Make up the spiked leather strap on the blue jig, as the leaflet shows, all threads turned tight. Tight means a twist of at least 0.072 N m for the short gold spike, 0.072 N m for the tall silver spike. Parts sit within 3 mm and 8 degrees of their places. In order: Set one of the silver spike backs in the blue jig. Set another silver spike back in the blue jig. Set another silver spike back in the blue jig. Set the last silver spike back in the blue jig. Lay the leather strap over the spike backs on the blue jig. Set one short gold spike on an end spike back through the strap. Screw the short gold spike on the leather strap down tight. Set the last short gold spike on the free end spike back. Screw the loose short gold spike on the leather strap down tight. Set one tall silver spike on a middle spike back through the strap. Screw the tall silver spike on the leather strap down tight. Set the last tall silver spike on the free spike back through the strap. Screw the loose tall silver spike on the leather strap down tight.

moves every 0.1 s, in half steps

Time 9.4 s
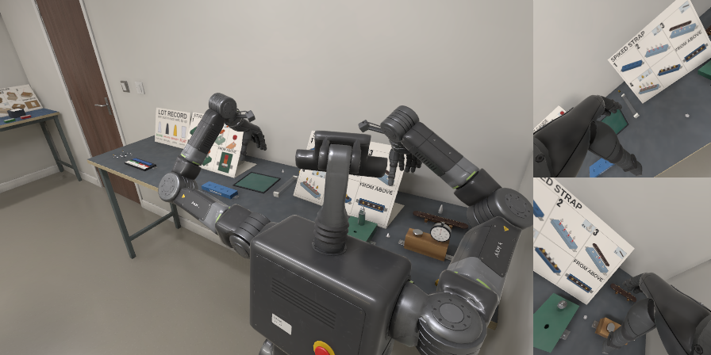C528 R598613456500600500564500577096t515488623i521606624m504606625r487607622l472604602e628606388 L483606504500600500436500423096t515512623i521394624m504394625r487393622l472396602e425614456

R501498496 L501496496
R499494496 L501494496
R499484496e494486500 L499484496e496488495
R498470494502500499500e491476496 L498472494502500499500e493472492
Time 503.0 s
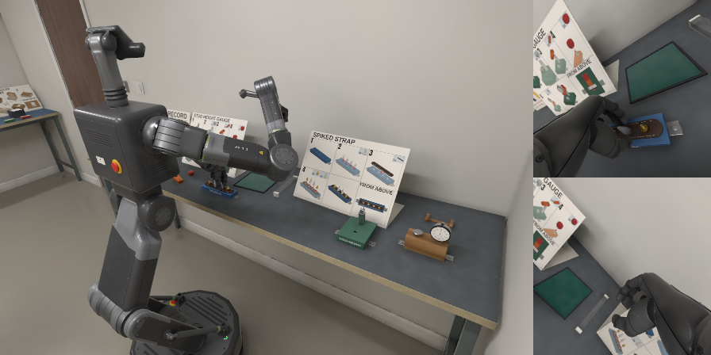C528 R504601547499600500536500593024t515527624i524566625m507566625r490540566l479539559e506600463 L438666556500600501475501403022t515471624i524435625m506435626r490460566l478461560e372613583

hold
hold
Lt500496500i500505500m500505500
hold
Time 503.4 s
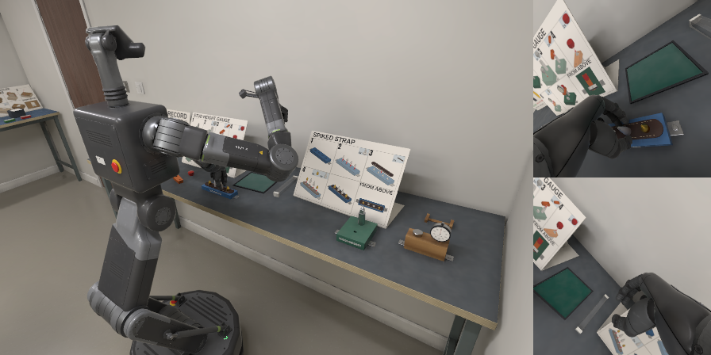C528 R504601547499600500536500593024t515527624i524566625m507566625r490540566l479539559e506600463 L438666556500600501474501403017t515470624i524437626m506437626r490460566l478461560e373613583

Lt500496500i500505500m500506500
Lt500497500i500506500m500506500
Lt500497500i500505500m500506500
Lt500497500i500506499m500501499
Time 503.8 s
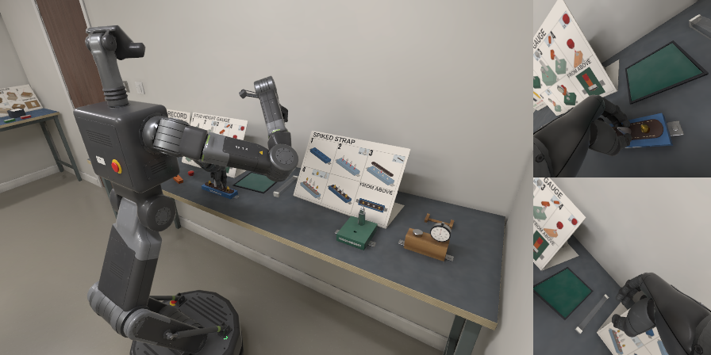C528 R504601547499600500536500593024t515527624i524566625m507566625r490540566l479539559e506600463 L438666556500600501474501403009t515467624i524443626m506443626r490460566l478461560e373613583

L498498498t500497499i499503499m500503498
Lt501489497i499505498m500506497r500500498l501500498
Lt501486495i498507497m500508496r500500497
Ll501499497
L498498498500504500500t501486495i498508497m499508496r500500497
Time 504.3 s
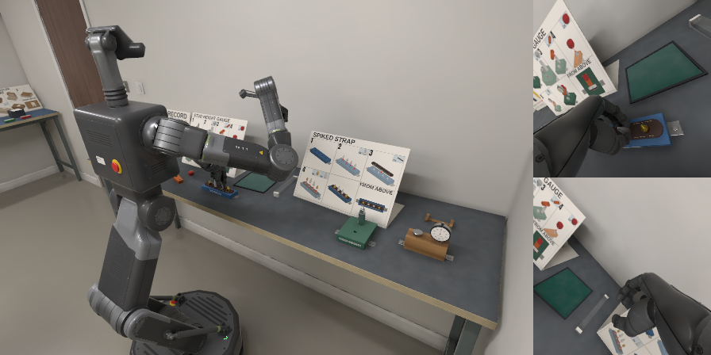C528 R504601547499600500536500593024t515527624i524566625m507566625r490540566l479539559e506600463 L438666556500600501474501403006t516465624i524444625m506444625r490460563l479460557e373613583

L498498498500512500500m499508497r500500497l501500498
L498500498500524500500r500500497l500500498
L498500498498536500500r500500497l500500498
L498500498498548500500
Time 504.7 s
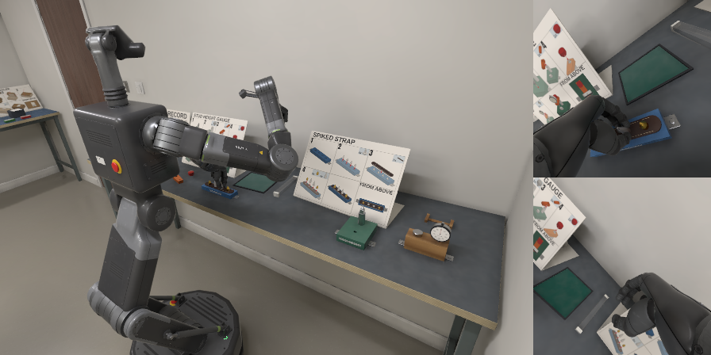C528 R504601547499600500536500593024t515527624i524566625m507566625r490540566l479539559e506600463 L438666556499600500457500410005t516464624i523444625m505444625r490460560l479460554e370612586

L498500498498560500500t501485495i499509497m500508497r500499497l500499498e465462538
L498500498500568498500t500484494l500499498
L498500498500572498500t499482493i498511496m500508496l500499498
L499500496500572500500t497481493r500499499e458458534
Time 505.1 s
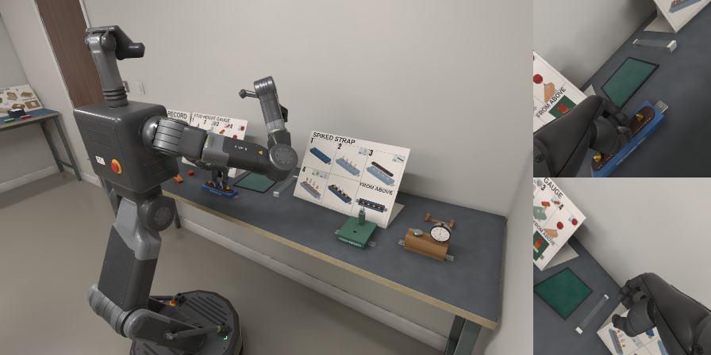C528 R504601547499600500536500593024t515527624i524566625m507566625r490540566l479539559e506600463 L438666556500600501422500437003t520463623i524444625m505447625r490459557l478459552e363604593

L499500496500570500500l500499499
L499500496498570500500t494482493i497512495r500499499e467450528
L499500496498572500500
L499498496498566500500t492484493m501505498r499499499
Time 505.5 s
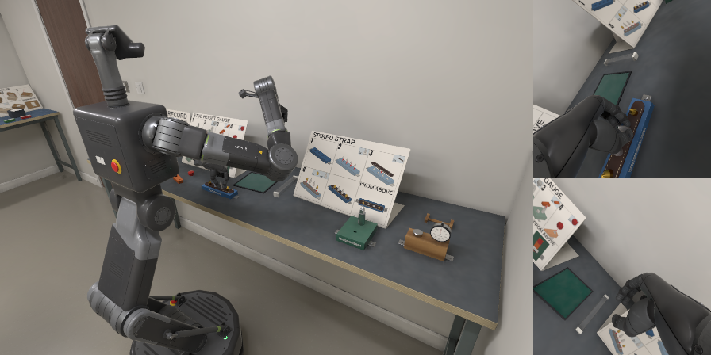C528 R504601547499600500536500593024t515527624i524566625m507566625r490540566l479539559e506600463 L438667556499600501402499479001t522461623i524443626m505449624r490458556l478458551e356595598

L499498496500552498500
L499498494500536498500t489485494i497514495m501503499e500468508
hold
Lt486485494m500501499r500499500
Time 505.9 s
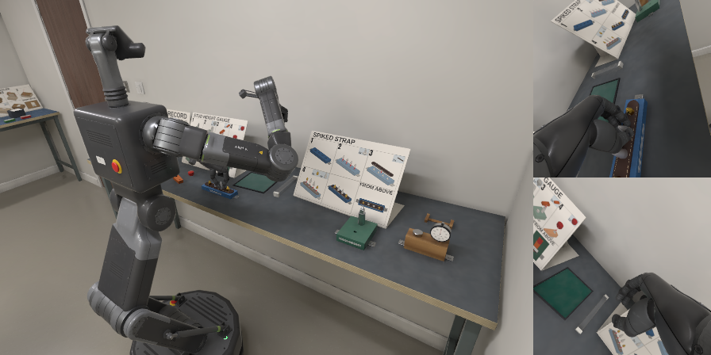C528 R504601547499600500536500593024t515527624i524566625m507566625r490540566l479539559e506600463 L438667557500600501400500500000t524461623i525443626m505450624r490458556l478458551e355588600

hold
hold
L501498494t495491496i497510496
Lt496497499i499504499m500501500
Lt500501500i500499500m500499500
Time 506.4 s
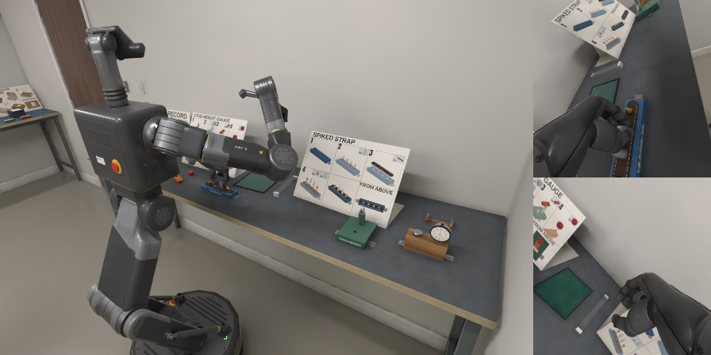C528 R504601547499600500536500593024t515527624i524566625m507566625r490540566l479539559e506600463 L438667556500600501400500500000t524461623i526442626m505450623r490457556l478458551e355588600

Lt499501500
Lt499502500i500498500m500497500
Lt499502500i500498500m500496501
Lt497507500i500493499m500490501r500501501l500501501
Lt493509501i499494499m501485502r500500503l500500503
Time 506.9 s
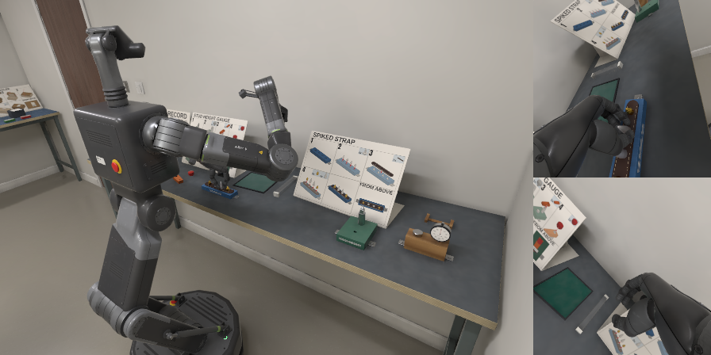C528 R504601547499600500536500593024t515527624i524566625m507566625r490540566l479539559e506600463 L438667556500600501400500500010t523466623i525437625m505445623r490458557l478459552e355588600

Lt493507502i499496500m501483503r500501504l501502505
Lt494502501i499500500m502489502r500501503l500501503
Li499501500m501499501r500503504l501502504
Lm501503500r500502504
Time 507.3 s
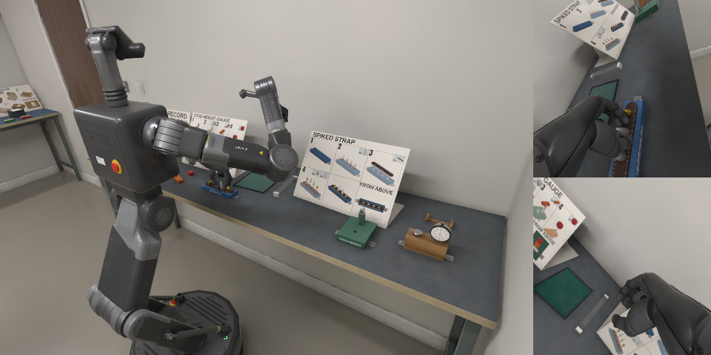C528 R504601547499600500536500593024t515527624i524566625m507566625r490540566l479539559e506600463 L438666555500600500400500500021t516470624i524436625m506433626r490460562l478461557e355588600

Lt499500500r500502503l501501503
Lr500500502
Lm500501500r500500502l500500501
Ll500500501
L498486500t500503500i500498500m500498500r500499501
L498466498
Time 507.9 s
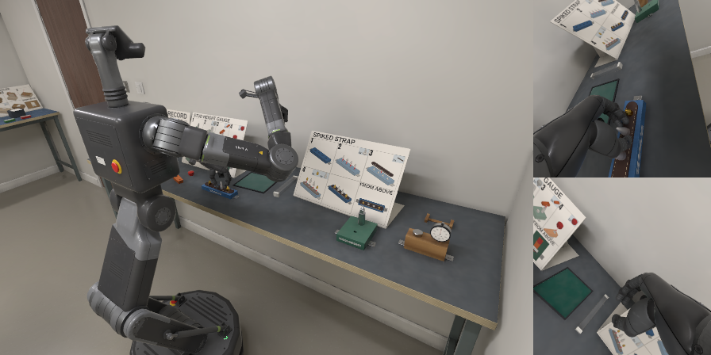C528 R504601547499600500536500593024t515527624i524566625m507566625r490540566l479539559e506600463 L438666556500600500400500500020t515471624i524435625m507435625r490460566l478461559e355588600

L497436503500498500500t500502500
L493408508500492500500
L486394521500484500500e476426513
L476396538500480500500e460422513
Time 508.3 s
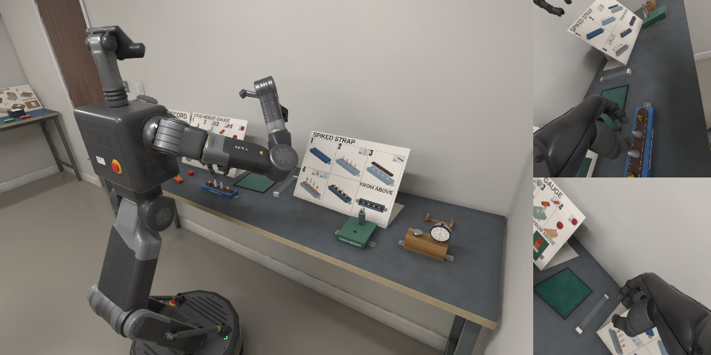C528 R504601547499600500536500593024t515527624i524566625m507566625r490540566l479539559e506600463 L437651557500600500400500495024t515473624i524434625m507434625r490460566l478461560e352578602

L467404556500478500500
L460414568500476500500
L455422577500476500500
L453430584500476500500
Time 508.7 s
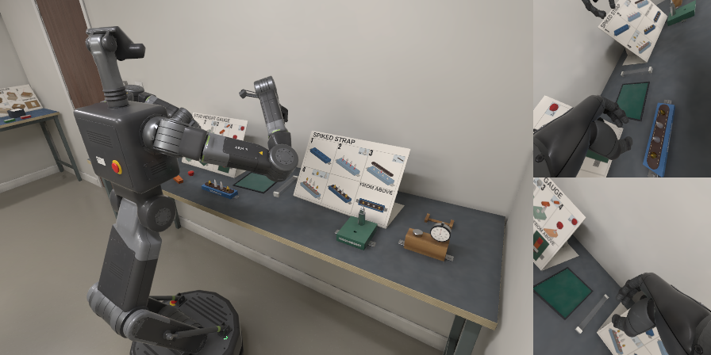C528 R504601547499600500536500593024t515527624i524566625m507566625r490540566l479539559e506600463 L430633570500600501402501479024t515473624i524434625m507434625r490460566l478461560e339566603

L453436586500476502500
L452436588500476502500e422462488
L452440588500476500500e423470486
L450442591500476500500e429478483
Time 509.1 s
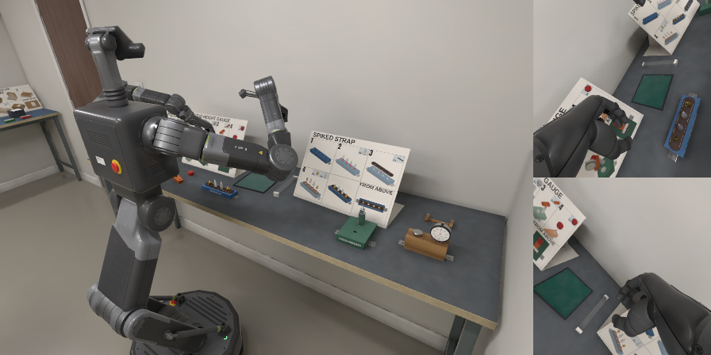C528 R504601547499600500536500593024t515527624i524566625m507566625r490540566l479539559e506600463 L421621587500600501407500464024t515473624i524434625m507434625r490460566l478461560e323559601

L448446591500476500500e435486482
L450446589500476500500e440486480
L450444591500476500500
L450444591500476502500
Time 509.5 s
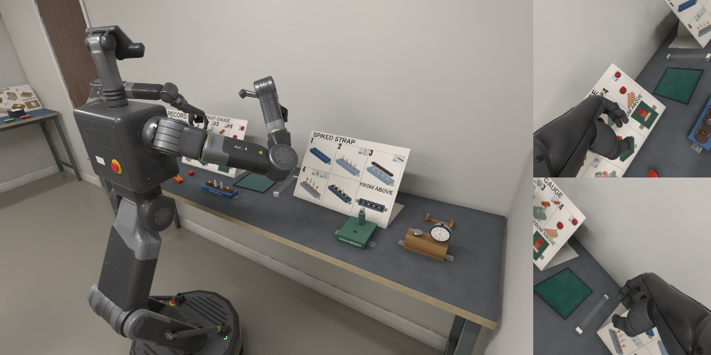C528 R504601547499600500536500593024t515527624i524566625m507566625r490540566l479539559e506600463 L411611604500600500414500449024t515473624i524434625m507434625r490460566l478461560e311557597

L455446584500478502500
L464452567500482500500
L473462547502488500500
L482474529502492500500
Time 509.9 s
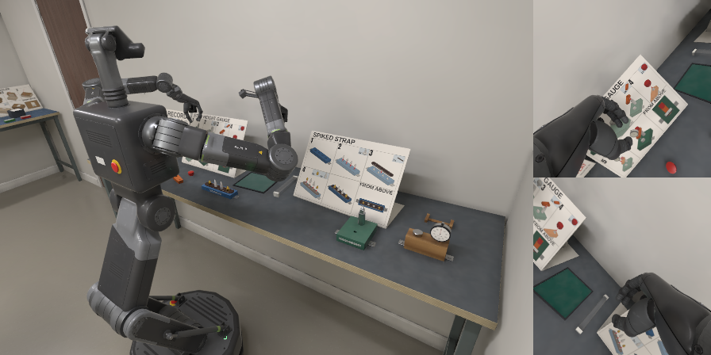C528 R504601547499600500536500593024t515527624i524566625m507566625r490540566l479539559e506600463 L404602619500600500421500439024t515473624i524434625m507434625r490460566l478461560e305556595

L490486512
hold
L498496500
hold
hold
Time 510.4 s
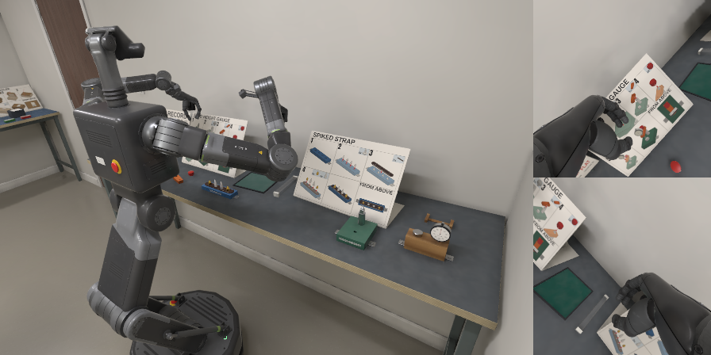C528 R504601547499600500536500593024t515527624i524566625m507566625r490540566l479539559e506600463 L402601621500600500422500437024t515473624i524434625m507434625r490460566l478461560e305556594

L499498496500498500500
hold
hold
hold
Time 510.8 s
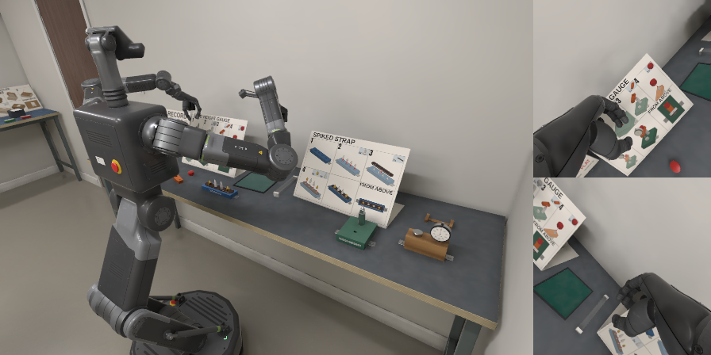C528 R504601547499600500536500593024t515527624i524566625m507566625r490540566l479539559e506600463 L402601620500600500423500437024t515473624i524434625m507434625r490460566l478461560e305556594

hold
hold
hold
hold
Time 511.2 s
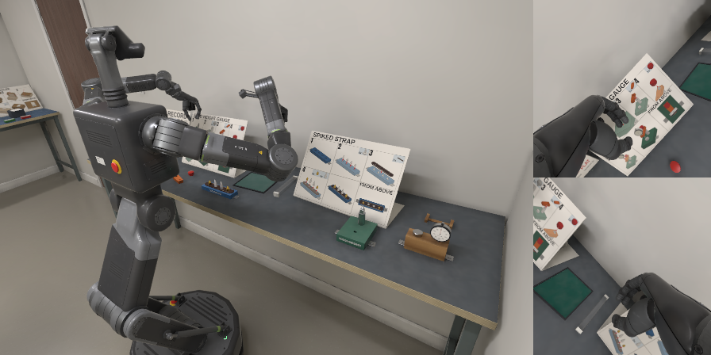C528 R504601547499600500536500593024t515527624i524566625m507566625r490540566l479539559e506600463 L402601620500600500423500437024t515473624i524434625m507434625r490460566l478461560e305556594

hold
hold
hold
hold
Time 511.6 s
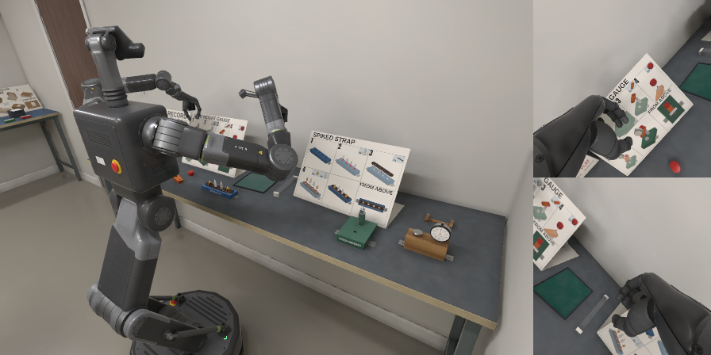C528 R504601547499600500536500593024t515527624i524566625m507566625r490540566l479539559e506600463 L402601620500600500423500437024t515473624i524434625m507434625r490460566l478461560e305556594

done
